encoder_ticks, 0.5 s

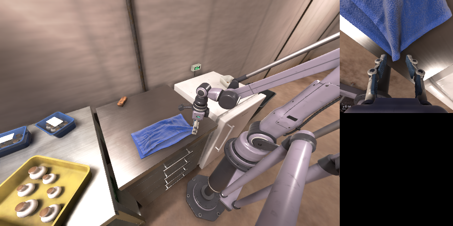R joints -10 -9 136 0 90 -22, 250 43 34, 0 0 -100, 53 -85 0, 52. Camera 59 422 521, 52 -51 -69, -70 -72 0
1935,1951,3596,2047,3072,1795,52

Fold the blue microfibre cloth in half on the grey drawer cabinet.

1932,1928,3561,2047,3072,1836,52
